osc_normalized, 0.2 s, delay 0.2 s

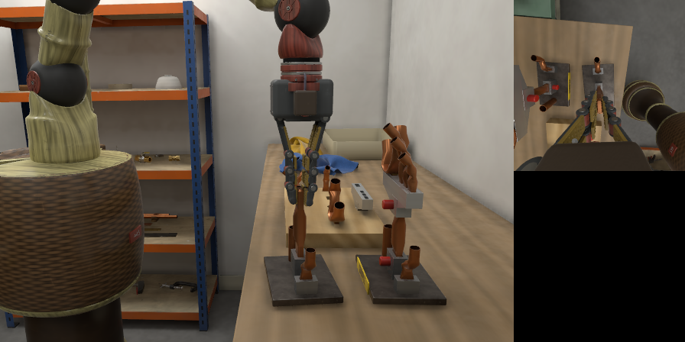R 635 -260 161, 0 -1 -100, -97 -25 1, 9. Camera 691 -920 345, -18 96 -22, 98 18 -2

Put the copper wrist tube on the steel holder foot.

[0.002, -0.004, -0.028, 0.000, 0.000, 0.000, 1.00]
